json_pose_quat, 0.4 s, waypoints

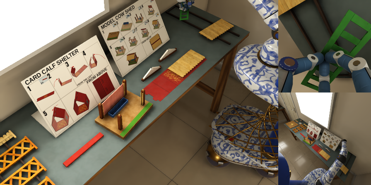R 641 -12 141, -8 -42 -90, 82 49 -30, 3, tips 0 -10 145, 9 4 146, -8 4 146. Base. Camera -276 1367 1207, 46 -48 -75, -72 -69 0
{"arm": {"position": [0.641, -0.012, 0.141], "rotation": [0.067, 0.459, 0.861, -0.210], "gripper": 0.003, "thumb": [0.000, -0.010, 0.145], "index": [0.009, 0.004, 0.146], "middle": [-0.008, 0.004, 0.146]}, "base": [0.000, 0.000, 0.000]}

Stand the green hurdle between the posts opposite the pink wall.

{"arm": {"position": [0.604, 0.056, 0.176], "rotation": [0.131, 0.245, 0.904, -0.325], "gripper": 0.000, "thumb": [0.000, -0.004, 0.142], "index": [-0.002, -0.001, 0.140], "middle": [0.002, -0.001, 0.140]}}
